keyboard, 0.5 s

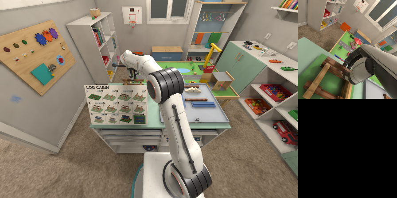R -143 556 744, 1 100 -1, 3 1 100, 17, tips 21 46 176, 34 84 178, 9 85 177, -14 60 80, -31 59 72. Base. Head 0 48. Camera 692, 0 74 67, 100 0 0

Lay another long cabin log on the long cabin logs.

> a5 f10 w2 x15
